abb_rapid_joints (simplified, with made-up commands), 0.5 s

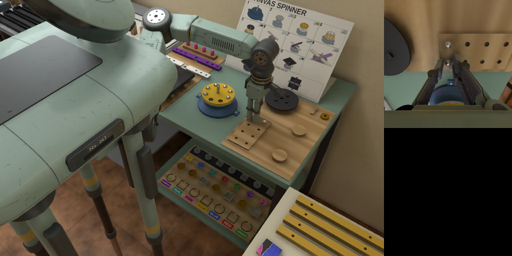R joints -35 107 84 118 72 87 8, 605 -185 29, 0 0 -100, -100 1 0, 20. Torso joints 618. Base. Camera -212 -548 836, 55 44 -71, 61 -79 -1
MoveAbsJ [-35.1,107.3,84.2,117.5,72.1,87.0,7.6], v10, fine, tool0;
g_MoveTo 20.3;
Set_torso [618.0];
Set_base [0.0,0.0,0.0];

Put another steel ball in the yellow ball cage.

g_MoveTo 12.3;
Set_base [-0.1,0.1,0.0];
